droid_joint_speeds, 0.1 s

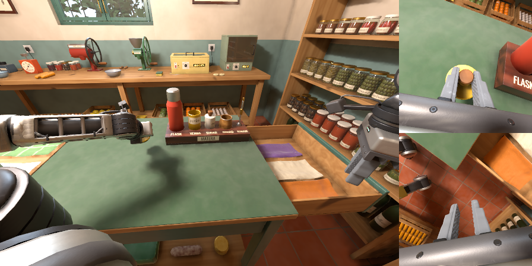R joints 113 24 -107 85 111 -87 -32, 481 -97 981, 0 -2 -100, 100 -2 0, 22. L joints 91 101 -106 126 29 -69 -91, 378 532 892, 51 57 -65, 74 -67 0, 23. Torso joints 345. Base. Head 35 34. Camera 112 51 1236, 67 48 -57, 58 -81 0

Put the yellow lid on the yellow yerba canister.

[0.00, 0.00, 0.00, 0.01, 0.00, 0.00, 0.00, 0.80, 0.12, -0.29, 0.24, 0.11, 0.25, -0.47, 0.00, 1.00, 0.000, 0.000, 0.000, 0.00, 0.00, 0.00]
